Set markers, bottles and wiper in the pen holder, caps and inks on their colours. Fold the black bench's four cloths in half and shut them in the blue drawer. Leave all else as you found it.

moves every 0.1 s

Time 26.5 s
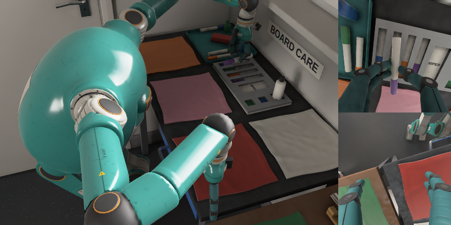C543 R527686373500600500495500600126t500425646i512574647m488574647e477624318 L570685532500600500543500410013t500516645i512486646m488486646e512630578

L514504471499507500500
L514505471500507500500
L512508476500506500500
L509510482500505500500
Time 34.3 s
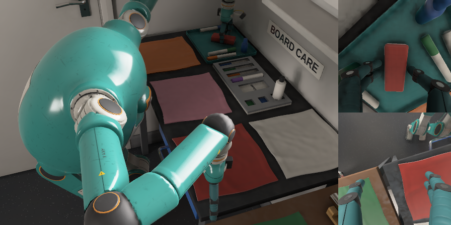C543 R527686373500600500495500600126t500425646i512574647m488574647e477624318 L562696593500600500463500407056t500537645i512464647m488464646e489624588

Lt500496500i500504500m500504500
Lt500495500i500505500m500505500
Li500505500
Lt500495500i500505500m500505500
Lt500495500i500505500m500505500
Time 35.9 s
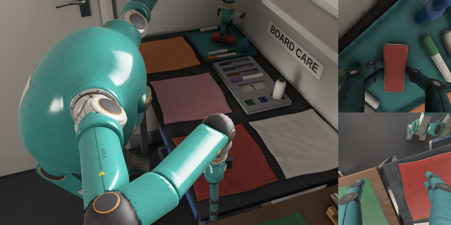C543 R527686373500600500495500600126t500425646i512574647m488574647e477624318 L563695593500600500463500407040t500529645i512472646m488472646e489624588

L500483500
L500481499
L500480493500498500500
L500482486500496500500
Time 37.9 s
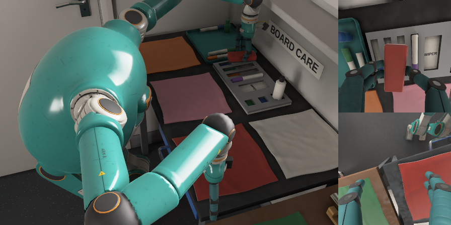C543 R527686373500600500495500600126t500425646i512574647m488574647e477624318 L574681531500600500515500401040t500529645i512472647m488472646e515630576

L511501465500494499500
L510501465500494500500
L510501465500494500500
L510501466500494500500
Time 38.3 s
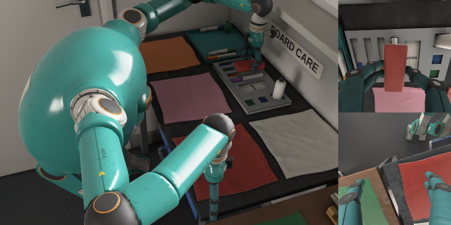C543 R527686373500600500495500600126t500425646i512574647m488574647e477624318 L579682515500600500524500403040t500529645i512472647m488472646e525632567

L509504470500494500500
L508508475500495500500
L505512484
L502514493
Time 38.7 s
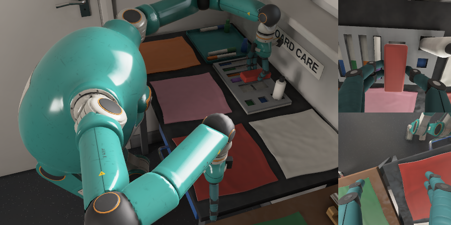C543 R527686373500600500495500600126t500425646i512574647m488574647e477624318 L582685504500600500531500405040t500529645i512472647m488472646e532635559

L500514498
L499513500
L500510500
L500506500
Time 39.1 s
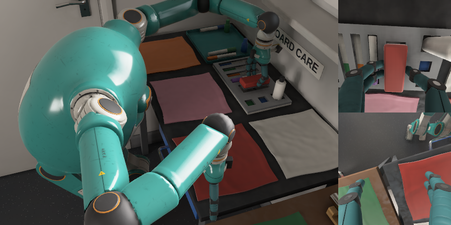C543 R527686373500600500495500600126t500425646i512574647m488574647e477624318 L582691504500600500530500405040t500529645i512472647m488472646e532637559

L500503500
hold
hold
hold
L500504500
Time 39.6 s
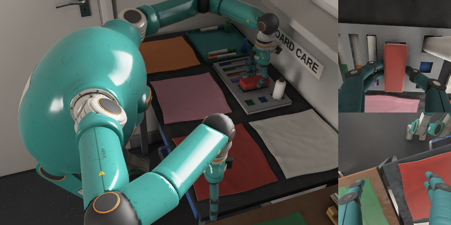C543 R527686373500600500495500600126t500425646i512574647m488574647e477624318 L582691504500600500530500405040t500529645i512472647m488472646e532637559

L500508500
L500509500
L501507500
L500505500
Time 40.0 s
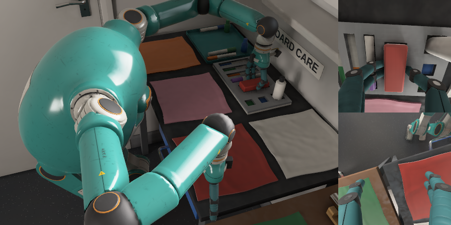C543 R527686373500600500495500600126t500425646i512574647m488574647e477624318 L582695504500600500530500405040t500529645i512472647m488472646e532639559

hold
L500501501500499500500
hold
hold
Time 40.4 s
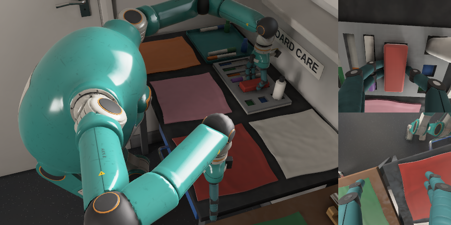C543 R527686373500600500495500600126t500425646i512574647m488574647e477624318 L582695504500600500531500405042t500530645i512471647m488471647e532639559

Lt500490498i500508498m500507499
Lt500497500i500503500m500502500
Lt500501500i500499500m500499500
Lt500502500i500498500m500498500
Lt500503500i500497500m500497500
L500501500t500503500i500496500m500496500
Lm500497500
Li500495500
hold
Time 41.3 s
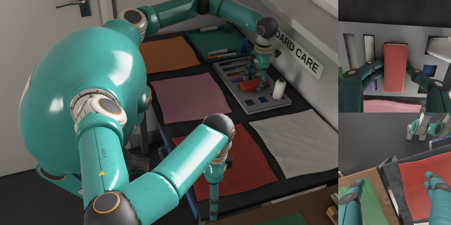C543 R527686373500600500495500600126t500425646i512574647m488574647e477624318 L582695504500600500531500405049t500534645i512468646m488467646e532639559

hold
Li500497501
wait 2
L500495500
L500488500
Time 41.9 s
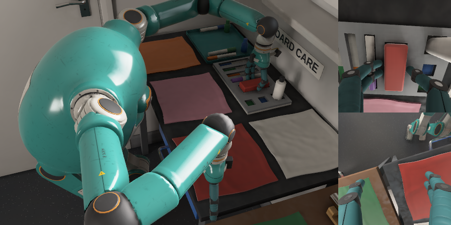C543 R527686373500600500495500600126t500425646i512574647m488574647e477624318 L582694504500600500531500405051t500534645i512465647m488467646e532639559

L500481500
L500477501i500501499m500499500
L500476505t500501500e498486502
L500478510500501499500
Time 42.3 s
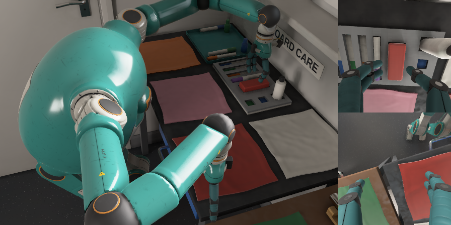C543 R527686373500600500495500600126t500425646i512574647m488574647e477624318 L582684505500600500531500405051t500534645i512466647m488467646e531634559

L499482521501501497500i500501500
L499486531502500495500
L499492536502500495500
L499495537501500495500t500499500m500501500
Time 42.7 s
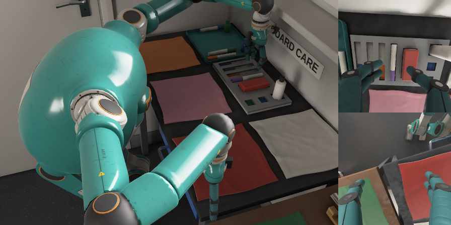C543 R527686373500600500495500600126t500425646i512574647m488574647e477625318 L582679519507600502530500405051t500535645i512467647m488467646e524630567

L499495537501500495500
L499494537502500495500
L499495537502500495500
L500495538502500495500t500499500i500501500
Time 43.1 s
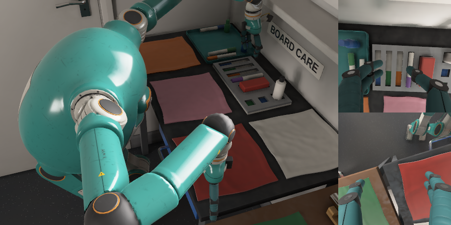C543 R527686373500600500495500600126t500425646i512574647m488574647e477625318 L581676536515599505531500405050t500534645i512467647m488467646e514628576

L500495538502500495500
L499495537501500495500
L499495538501500495500
L500493540501499494500
